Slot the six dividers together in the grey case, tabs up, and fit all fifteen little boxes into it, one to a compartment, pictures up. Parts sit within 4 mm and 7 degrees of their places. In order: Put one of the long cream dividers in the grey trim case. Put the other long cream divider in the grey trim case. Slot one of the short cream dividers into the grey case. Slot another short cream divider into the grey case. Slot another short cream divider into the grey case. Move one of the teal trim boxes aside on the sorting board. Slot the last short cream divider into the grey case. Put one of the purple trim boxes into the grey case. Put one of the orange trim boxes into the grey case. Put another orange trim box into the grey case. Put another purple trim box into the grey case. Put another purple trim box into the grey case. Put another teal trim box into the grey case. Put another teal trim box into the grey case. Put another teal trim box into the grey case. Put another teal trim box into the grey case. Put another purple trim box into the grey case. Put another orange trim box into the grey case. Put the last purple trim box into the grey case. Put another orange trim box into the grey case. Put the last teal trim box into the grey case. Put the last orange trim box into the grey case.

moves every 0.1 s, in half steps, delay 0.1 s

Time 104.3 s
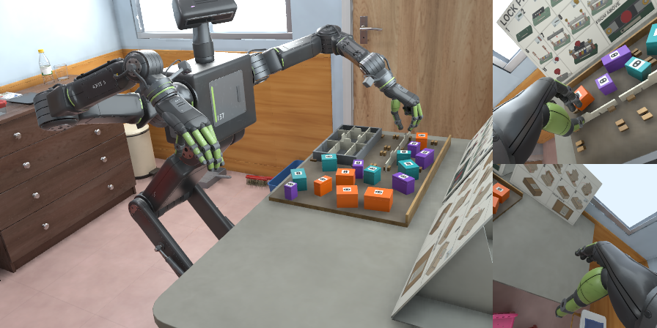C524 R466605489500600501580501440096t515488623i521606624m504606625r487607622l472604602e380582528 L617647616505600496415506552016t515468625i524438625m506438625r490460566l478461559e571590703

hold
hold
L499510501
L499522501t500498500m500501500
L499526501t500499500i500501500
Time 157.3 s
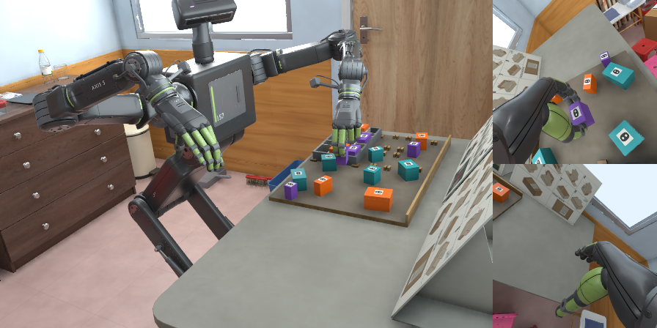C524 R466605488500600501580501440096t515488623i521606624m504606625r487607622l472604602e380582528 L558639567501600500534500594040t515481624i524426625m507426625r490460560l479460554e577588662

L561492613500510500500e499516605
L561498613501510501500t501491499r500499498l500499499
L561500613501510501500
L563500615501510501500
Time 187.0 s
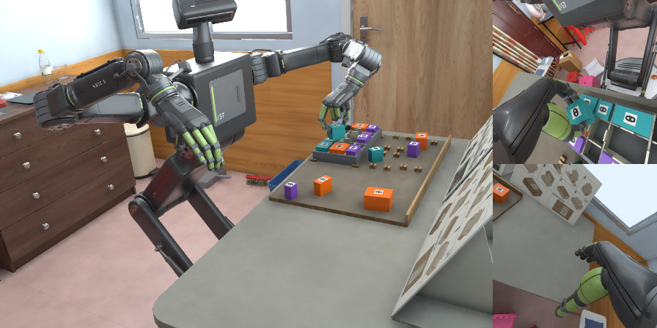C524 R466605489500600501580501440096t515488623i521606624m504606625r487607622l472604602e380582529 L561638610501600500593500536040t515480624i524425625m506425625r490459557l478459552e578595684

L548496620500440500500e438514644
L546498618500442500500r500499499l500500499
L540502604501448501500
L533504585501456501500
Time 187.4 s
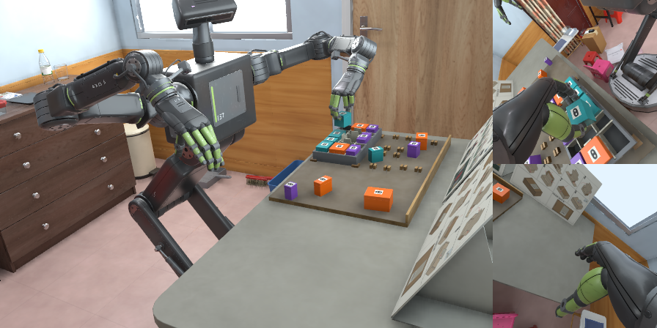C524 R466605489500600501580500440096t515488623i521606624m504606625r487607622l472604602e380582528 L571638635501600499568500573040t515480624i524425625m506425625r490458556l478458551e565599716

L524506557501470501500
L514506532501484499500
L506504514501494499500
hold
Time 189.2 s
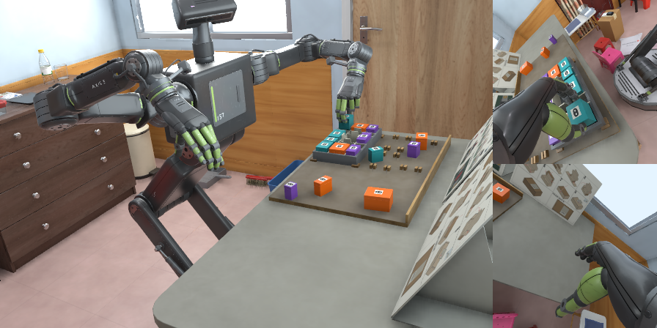C524 R466605489500600501580500440096t515488623i521606624m504606625r487607622l472604602e380582528 L575647646500600501552499586040t515480624i524425625m506425625r490458556l478458551e554602729

L500528500
L500518500
L500506500
hold
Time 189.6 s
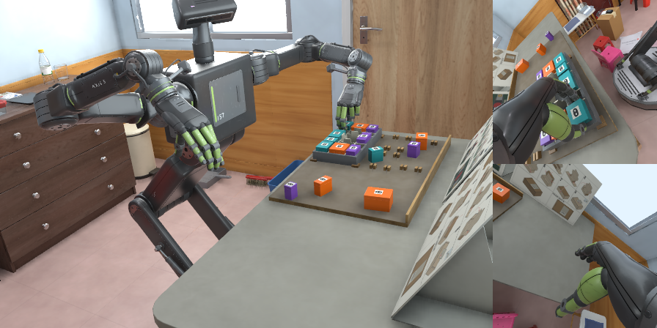C524 R466605489500600501580500440096t515488623i521606624m504606625r487607622l472604602e380582528 L575652646500600501552499586040t515480624i524425625m506425625r490458556l478458551e554603729

hold
Lt500496500i500502500m500502500
Lt499500500i500501500m500501500
Lt500502500i500498500m500498500
Li500498500m500498500
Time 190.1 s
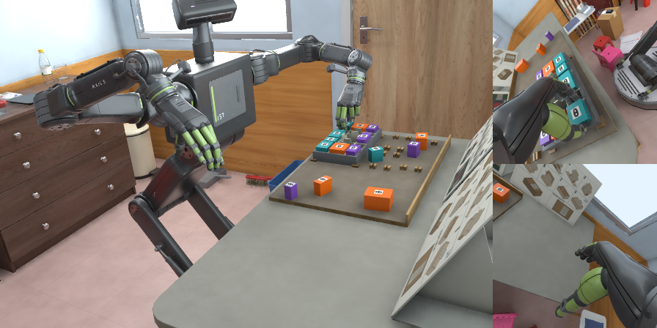C524 R466605489500600501580500440096t515488623i521606624m504606625r487607622l472604602e380582528 L575652646501600501552499586042t514481625i524425625m506425625r490458556l478458551e554603729

hold
hold
L500492500t500504500i500497500m500498500r500500503l501501503
L500476500r500501503l500501503
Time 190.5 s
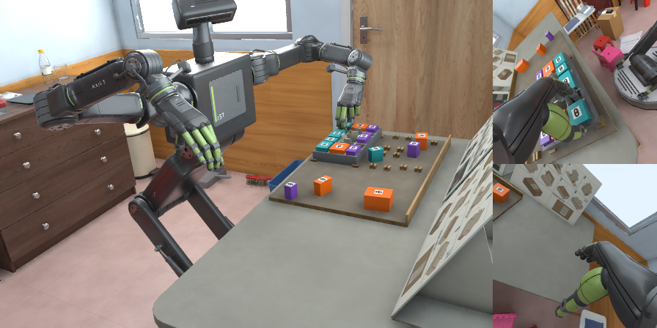C524 R466605489500600501580500440096t515488623i521606624m504606625r487607622l472604602e380582528 L575652646501600501552499586044t515482624i524423625m506423625r490458556l478458551e554603729

L507464493500494500500m500498500r500502507l501502506
L516458479500484500500l500501503
L532464459500468500500
L551478436500450500500r500500502l500500502
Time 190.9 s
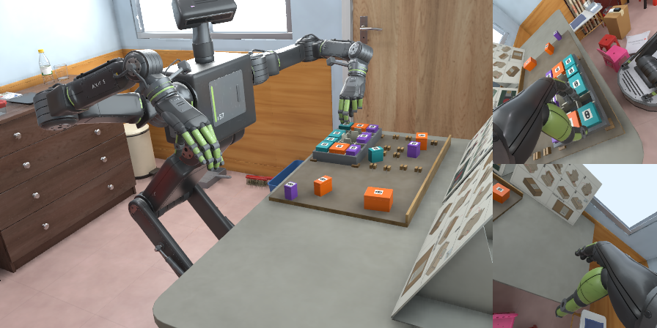C524 R466605489500600501580500440096t515488623i521606624m504606625r487607622l472604602e380582528 L577644643501600501544499590050t514486624i524420625m506421625r490460563l478460556e555602728

L564490418499436499500r500500502
L575498406499426499500r500500502e540486450
L578500400499422499500r500500502l501500502e548478433
L579500399499420499500e549476423
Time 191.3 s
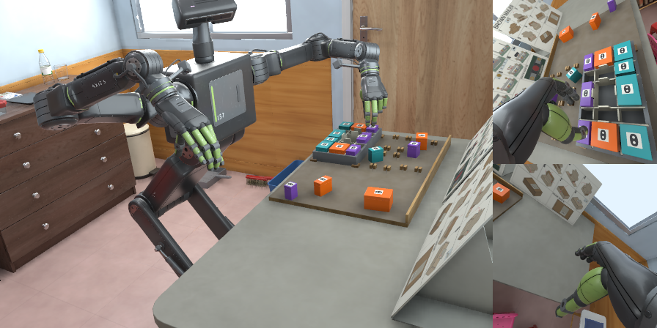C524 R466605489500600501580500440096t515488623i521606624m504606625r487607622l472604602e380582528 L592642625500600501496499600051t514486624i524420625m506421625r490460565l478461558e563600719

L578500400499420499500
L577500402499422499500
L568502411498428496500t501497500i500501500m500501500
L556510427498440496500t501493500i499503500m500503500r500500498l500500499
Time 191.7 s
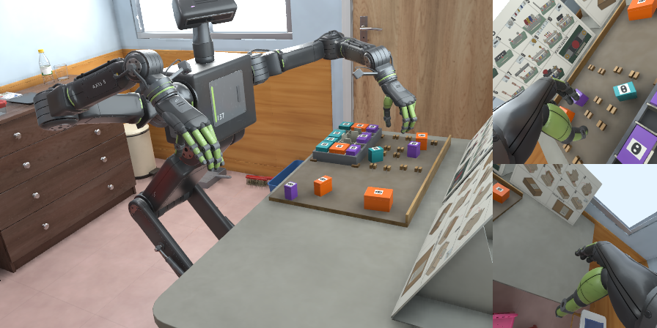C524 R466605489500600501580500440096t515488623i521606624m504606625r487607622l472604602e380582528 L609642603499600500441499581051t514486624i524420625m506421625r490460566l479461559e574595699

L540516450500458497500t500498500i500501500m500501500r499500500l500501500
L524520473501476499500t500494499i500504499m500503499r500500499l500500499
L512516490499488499500t500499500i500501500m500501500r500500501l500500501
Lt500494499i500503500m500503500r500500499l500500499
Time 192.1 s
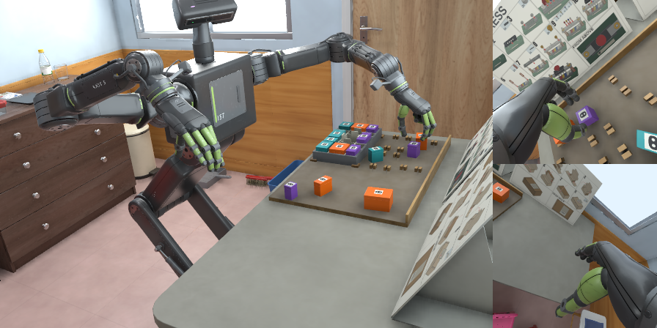C524 R466606488500600501580501440096t515488623i521606624m504606625r487607622l472604602e380582528 L617646593500600500421500562042t515481624i524424625m506423625r490460565l479461559e578595683

Lt500499500i500500501m500500501r500500501l500500501
Lt500495500i500503500m500503500r500500499l500500499
Lt500503500i500501500m500501500r500500501l500500501
hold
Lt500504500
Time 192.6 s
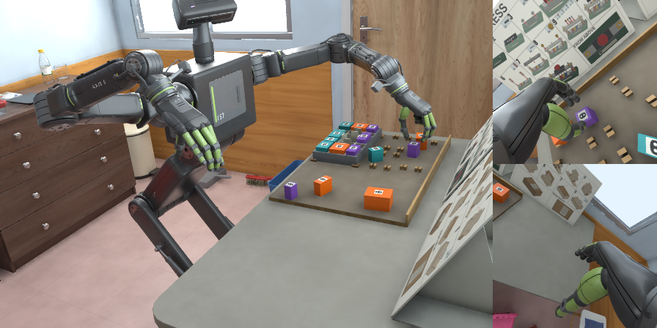C524 R466605489500600501580501440096t515488623i521606624m504606625r487607622l472604602e380582528 L617646593500600499421501561036t515477624i524426625m506426625r490460565l478461559e578595683

L499498504
L497498506
hold
hold
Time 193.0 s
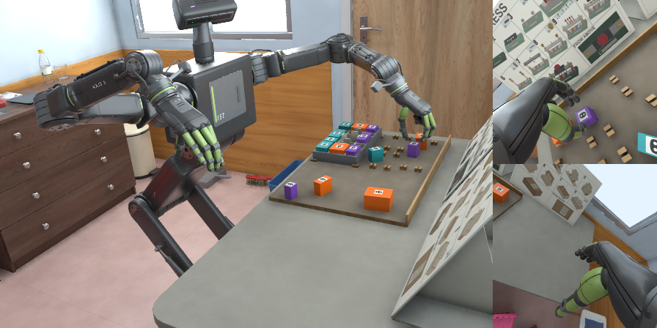C524 R466605489500600501580501440096t515488623i521606624m504606625r487607622l472604602e380582528 L617647593500600499421501561040t515481624i524426625m506426625r490460566l478461559e578595683

hold
L499510501
L499522501501498501500e500498497
L499528501t500495500i500502500m500502500r500500499l501500499e501500493
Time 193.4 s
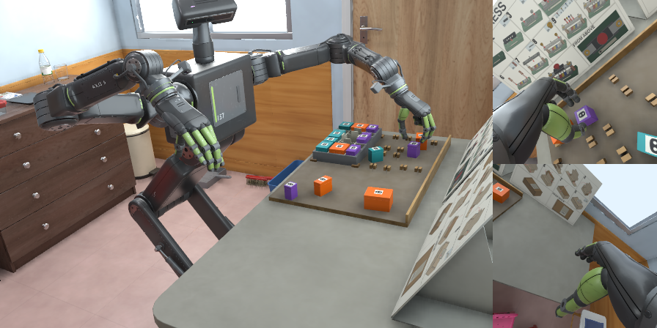C524 R466605489500600501580501440096t515488623i521606624m504606625r487607622l472604602e380582528 L617648593500600499421500561040t515481624i524426625m506426625r490460566l478461560e578596683

L500524503t500496500i500505500m500505500r500500501l501500500e501510499
L500518503t500489500i500512500m500512500r500500501
Lt500498500i500504500m500503500r500500501
L499498501t500495499i500502499m500502499r500500498l500500499
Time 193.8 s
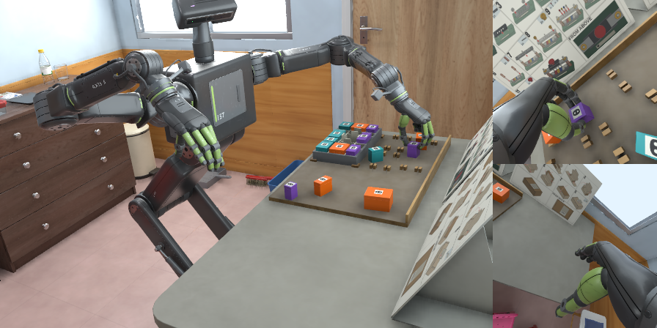C524 R466605489500600501580501440096t515488623i521606624m504606625r487607622l472604602e380582528 L617653593500600500420500560027t515474624i524433626m506433626r490460567l479461559e578597682

L497494503t501492498i499502499m500501498r500500497l500500497
L499482501
L499466501m500503499r500500497l501500497
L494448503t500494499i500504499r500500497
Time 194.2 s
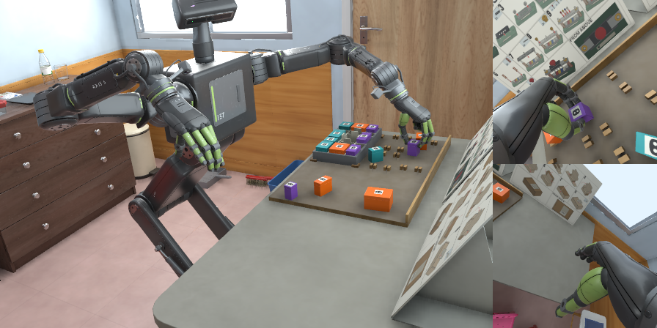C524 R466605489500600501580501440096t515488623i521606624m504606625r487607622l472604602e380582528 L617651593500600500420500560026t515473624i523432625m506432624r490460564l479461557e578596682

L482434508m500504499r500500497l501499498
L450440516500496500500r500500497l500500498
L415458525500494500500r500500497l500500498e490476532
L391478530500492500500e489478536
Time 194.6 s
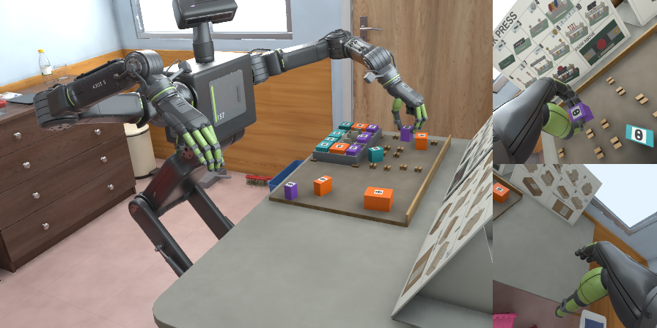C524 R466605489500600501580501440096t515488623i521606624m504606625r487607622l472604602e380582528 L609639595500600500419500559025t515473624i524433625m506432624r490460560l479460554e577592685

L383490533500490500500t500493499m500503500r500499497l500499498
L390498532500492500500
L401504528501492501500
L430508520
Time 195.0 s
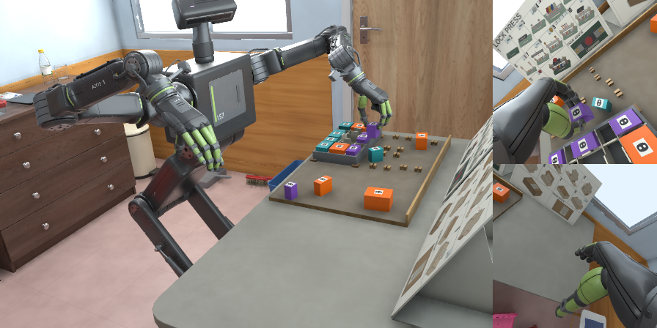C524 R466605489500600501580501440096t515488623i521606624m504606625r487607622l472604602e380582528 L585637602501600499416501554025t515473624i524433625m507432625r491459557l479460552e575589692

L458510510t501492498i499504499m499504498r499499499l500499499
L480508506
L494502503
Lm500504499r500498499
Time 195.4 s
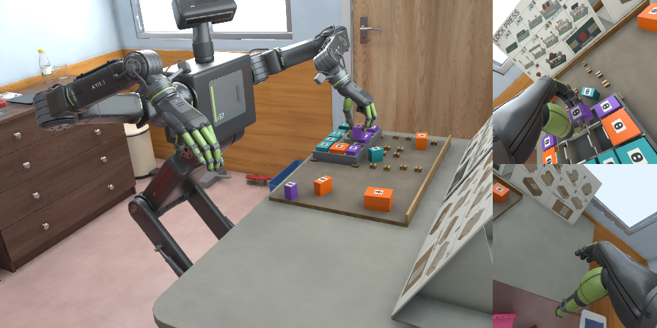C524 R466605489500600501580501440096t515488623i521606624m504606625r487607622l472604602e380582528 L577639604500600500415500552025t515473624i523433625m506433625r490459556l478459551e575589692

hold
L501498501500498500500
hold
L499504501500502503500
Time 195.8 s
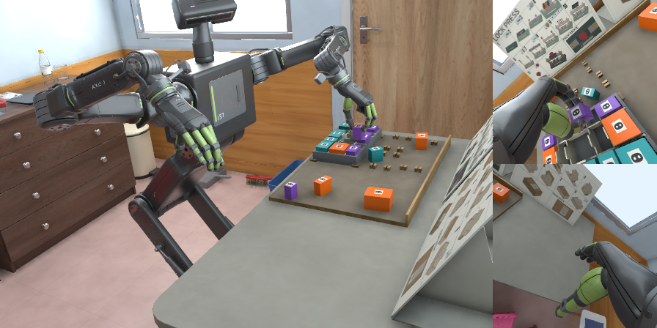C524 R466605489500600501580501440096t515488623i521606624m504606625r487607622l472604602e380582528 L577639604500600500414500552025t515473624i523433625m506433625r490457556l478459551e575589691

L500514503500504506500
L501524501500504506500e500506506
L501532501e501508501
L500536503e501512499
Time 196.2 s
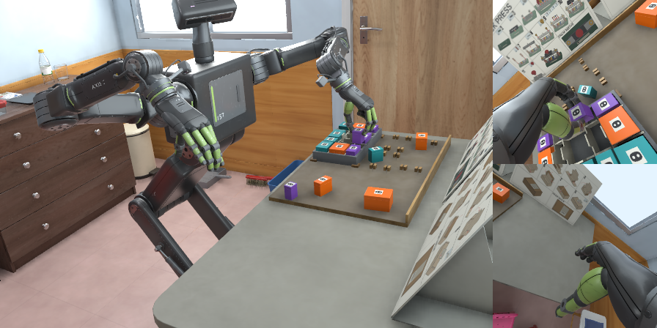C524 R466605489500600501580500440096t515488623i521606624m504606625r487607622l472604602e380582528 L577643604497600501416497554025t515473624i523433625m506433625r490457556l478459551e575590692

L499540501
L499534501
L500524503
L500514503
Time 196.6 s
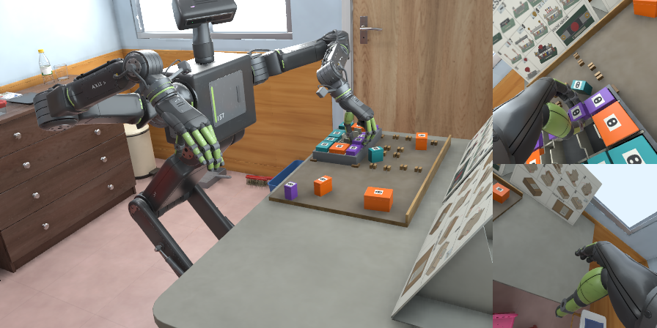C524 R466605489500600501580500440096t515488623i521606624m504606625r487607622l472604602e380582528 L577651604497600501416497554025t515473624i523433625m506433625r490457556l478459551e576593691

hold
hold
Lt500494499i500503500m500503500
Lt500498500i500501500m500501500
L501496501t500501500i500499500m500499500
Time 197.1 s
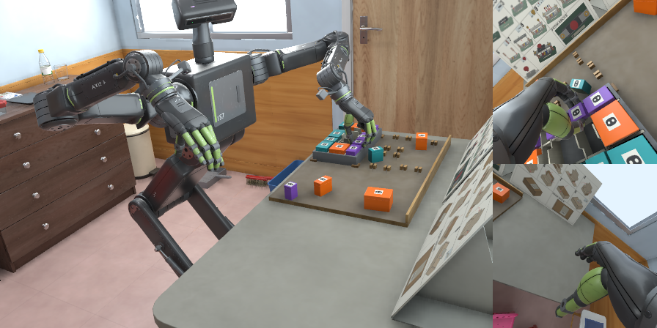C524 R466605489500600501580501440096t515488623i521606624m504606625r487607622l472604602e380582528 L577652604497600501416497554025t515473624i523433625m506433625r490457556l478459551e576594691

L501482501t500503500i500497500m500497500
L500466497t500499500i500500499m500500499
L498458476t500501500i500498500m500498500
L496460448500498500500t500511500i500489500m500490500r500501504l500500502
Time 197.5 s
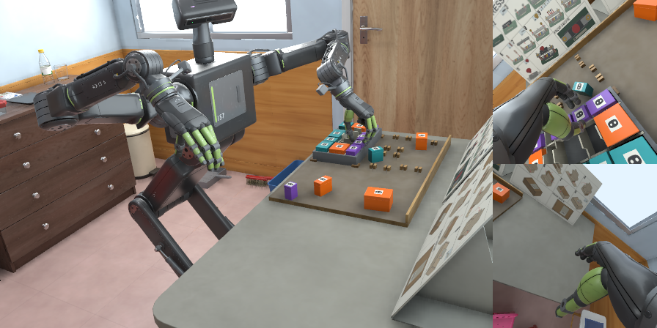C524 R466605489500600501580500440096t515488623i521606624m504606625r487607622l472604602e380582528 L577647603497600501416497554028t515475624i523431625m506431625r490457556l478459551e576593691

L495472411501496499500t500524500i500477501m500477501l500501503e511470399
L493486380501494499500m500479500r500502507l501502506
L493494366499494499500
L491498364499494499500r500500503l500500503
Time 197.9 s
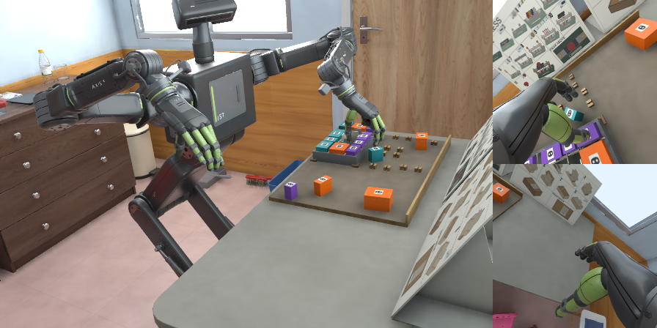C524 R466605489500600501580501439096t515488623i521606624m504606625r487607622l472604602e380582528 L576642581498600501414497551071t515496625i523410626m506410626r490459561l479460555e578587671

L492500367499494499500r500500502l500500502e472496365
L492500367497494497500t500501500r500500502l500500502
L493498369498494496500i500499500r500501503
L492500370497494497500
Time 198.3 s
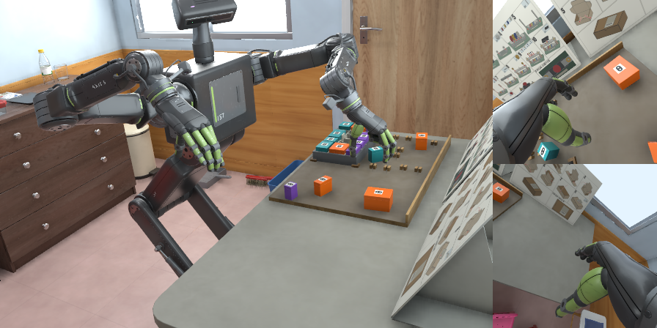C524 R466605488500600501580501440096t515488623i521606624m504606625r487607622l472604602e380582528 L574642552499600501412498547076t515499624i523408626m506408625r490459565l479461558e572587641

L493504377497494497500l500500501
L495508390497494497500
L495514422e433534422
L498518458497498497500e457530455
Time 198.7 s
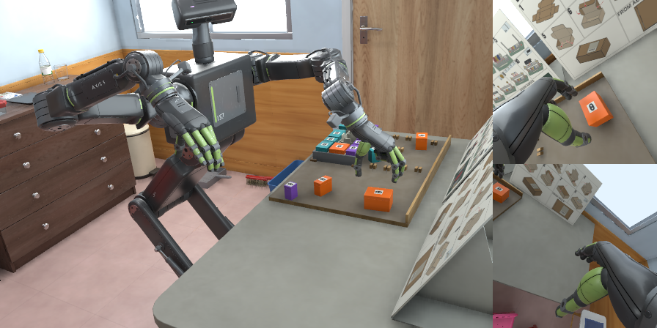C524 R466606488500600501580501440096t515488623i521606624m504606625r487607622l472604602e380582529 L572643525499600501410499543076t515499624i523408626m506408625r490460566l478461560e556593616

L502512486e481518480
L503502500
hold
hold
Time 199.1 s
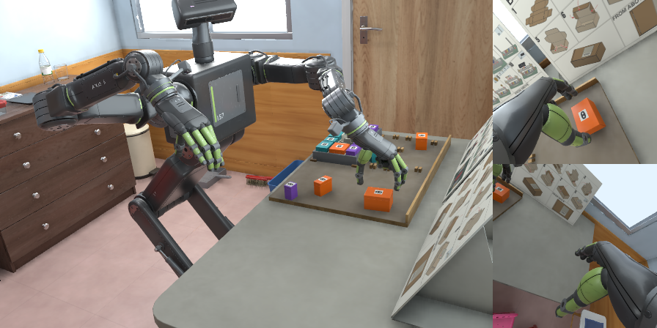C524 R466605489500600501580501440096t515488623i521606624m504606625r487607622l472604602e380582529 L572646522500600500409500543076t515499624i523408626m506408625r490460566l478461560e551596610

L499512501
L499526501t500496500i500503500m500504500e497528492
L500530503e498532493
L502526504t500491500i500509500m500509500
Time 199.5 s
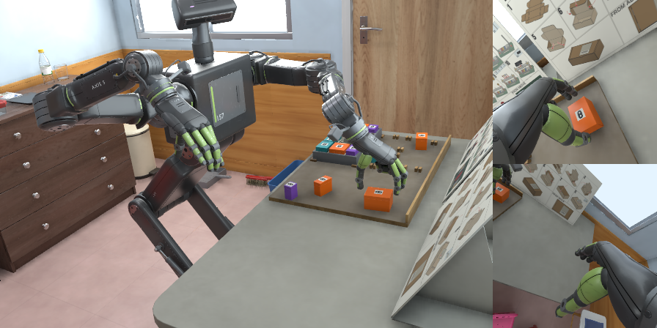C524 R466605488500600501580500440096t515488623i521606624m504606625r487607622l472604602e380582528 L572650521500600500410500543073t515497624i523409626m506409625r490460566l478461560e551599610

L502514504500500500500t500489500i500510500m500511500
Li500510500m500505500
Lt500501500i500499500m501500500
Lt500496500i500500499m500502500r500500499l501500499
Lt501491500i500502500m500504500r500500497l501500497
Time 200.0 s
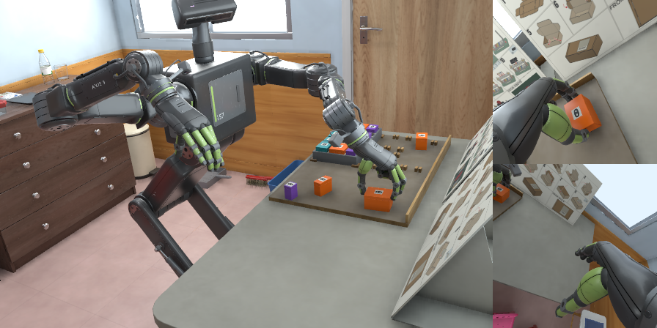C524 R466605489500600501580501440096t515488623i521606624m504606625r487607622l472604602e380582528 L573653522500600500409500543062t515492625i524415626m507415625r490460566l478461560e551602610

L499496501
L499482501t501491500i500504500m500506499r500500497
L499464504r500500497l500500498
L499440513500504500500r500500497l500500498
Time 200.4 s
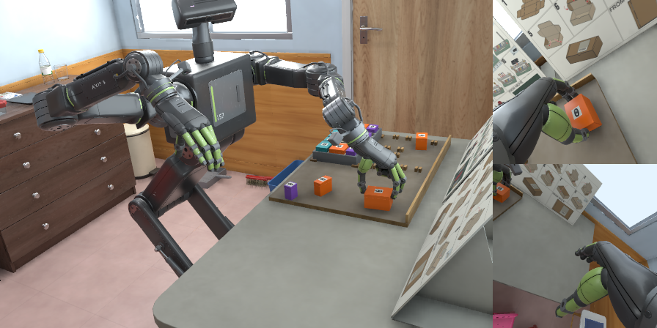C524 R466605488500600501580501440096t515488623i521606624m504606625r487607622l472604602e380582528 L572651521500600500410500543060t516491625i524416626m506416625r490460563l479460557e551601610

L501428525500510500500t500491499r500500497l500500498
L504442552500524500500r500500497l501499498
L505464578500536500500
L504480602500548500500r500499497l500499498e584490618
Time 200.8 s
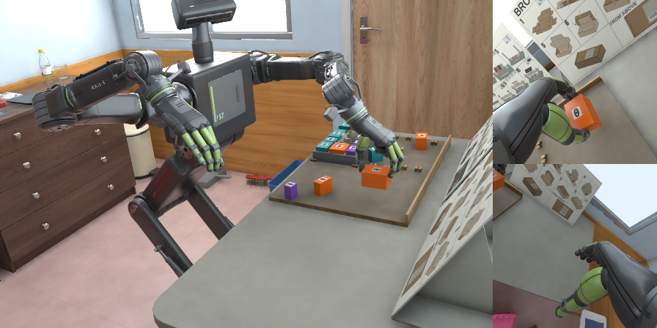C524 R466606488500600501580501440096t515488623i521606624m504606625r487607622l472604602e380582528 L573639529501600500416500554060t516491624i524416625m507416625r490460559l479460554e558595617

L502490622499558501500e581498640
L501496634500562503500e569510658
L502498637501564501500r499499499l500499498
L501498634501566501500
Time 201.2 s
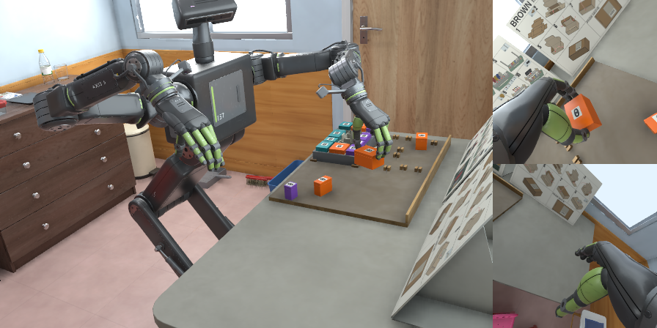C524 R466605489500600501580501440096t515488623i521606624m504606625r487607622l472604602e380582528 L573637555501600500446501584060t516491624i524416625m507416625r490459557l479459552e575595647

L501500634501566501500
L503498636500566500500r500498499
L504498637499566501500
L503500636500566503500
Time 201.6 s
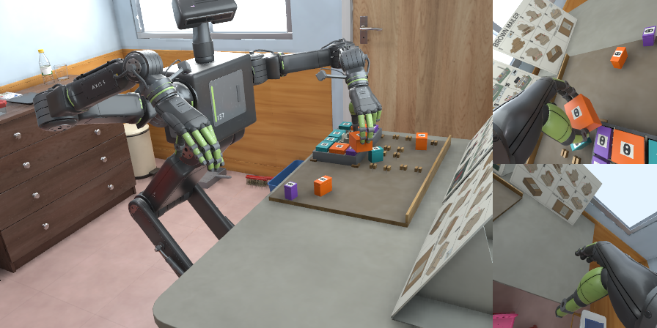C524 R466605489500600501580501440096t515488623i521606624m504606625r487607622l472604602e380582528 L574637584502600500492500600060t516491624i524416625m507416625r490458556l478458551e579600679

L503500636501566501500
L504500623501560501500
L503502606501552501500
L501506579501538501500
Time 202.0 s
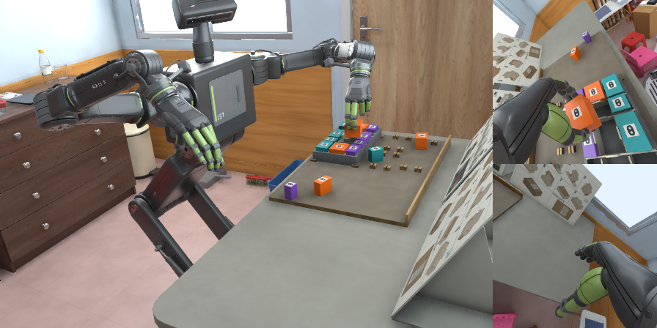C524 R466605489500600501580500440096t515488623i521606624m504606625r487607622l472604602e380582528 L574637612501600499537500593060t516491624i524416625m507416625r490457556l478458551e572604703

L501510550501524501500
L501510525501514501500
L502504510
hold
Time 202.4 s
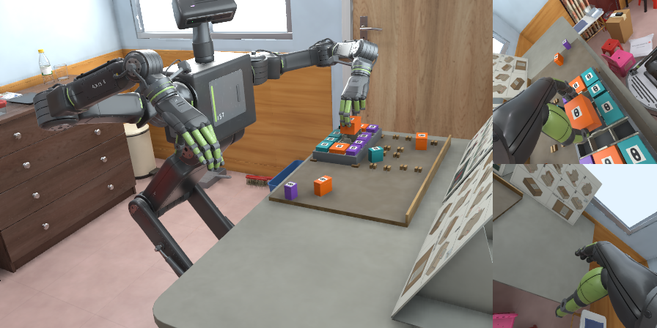C524 R466605489500600501580500440096t515488623i521606624m504606625r487607622l472604602e380582528 L574639621501600500552500585060t516491624i524416625m507416625r490457556l478458551e569605710

hold
hold
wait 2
L500500500e501490501
Le500492500
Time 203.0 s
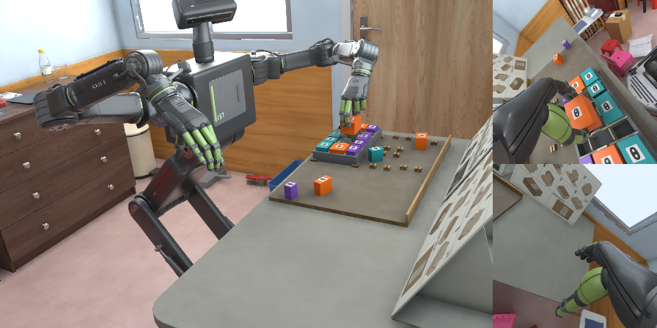C524 R466605489500600501580500440096t515488623i521606624m504606625r487607622l472604602e380582528 L574639621501600500552500585060t516491624i524416625m507416625r490457556l478458551e569605710

hold
L500498500
hold
L500500500
L499508501
L499516501499502499500
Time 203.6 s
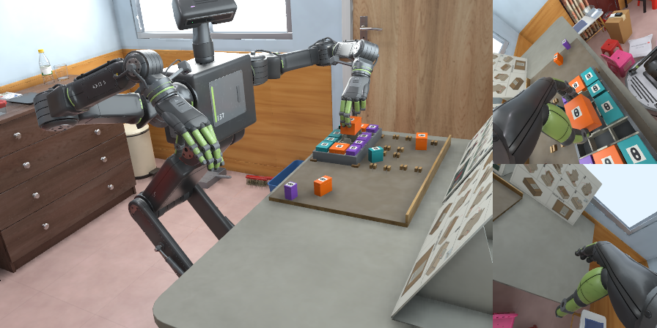C524 R466605489500600501580500440096t515488623i521606624m504606625r487607622l472604602e380582528 L574639621501600500552500585060t516491624i524416625m507416625r490457556l478458551e569604710

L500524503
L500530503
L500530500
L500526500
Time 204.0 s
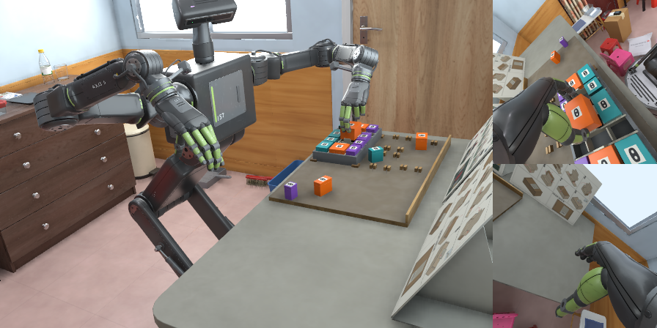C524 R466605489500600501580500440096t515488623i521606624m504606625r487607622l472604602e380582528 L574644621501600499553500585060t516491624i524416625m507416625r490457556l478458551e568605711

L499518501
L500510503
hold
hold
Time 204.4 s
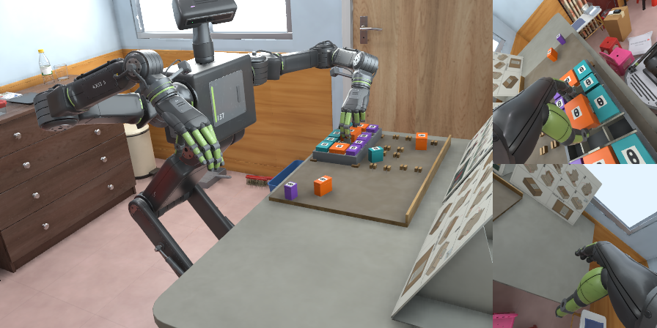C524 R466605489500600501580500440096t515488623i521606624m504606625r487607622l472604602e380582528 L574649621501600499553500585060t516491624i524416625m507416625r490457556l478458551e568607711

Lt499492500
Lt499496500i500502500m500502500
Lt500501500i500499500m500499500
Lt501502500i500497500m500497500
